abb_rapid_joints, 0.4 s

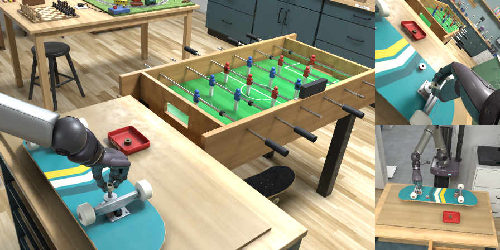R joints 60 16 37 108 28 35 -64, 498 -136 124, 0 0 -100, 95 30 0, 13, tips 15 34 124, 24 62 125, 6 61 125, -10 42 56, -22 41 51. Torso joints 578. Camera 196 -854 774, 51 69 -52, 82 -57 6
MoveAbsJ [60.5,16.4,36.6,107.6,27.9,35.1,-64.5], vmax, fine, tool0;
g_MoveTo 12.8;
Set_thumb [14.8,33.6,124.0];
Set_index [24.2,61.6,125.5];
Set_middle [5.8,61.2,125.1];
Set_ring [-10.0,42.3,56.0];
Set_little [-21.8,41.3,50.9];
Set_torso [578.0];

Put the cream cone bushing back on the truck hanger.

MoveAbsJ [60.4,17.1,36.7,108.3,28.0,33.7,-65.1], vmax, fine, tool0;
g_MoveTo 0.0;
Set_thumb [16.9,49.4,118.9];
Set_index [22.3,52.0,122.4];
Set_middle [5.8,52.6,121.3];
Set_ring [-10.4,41.8,56.6];
Set_little [-21.1,40.4,51.6];
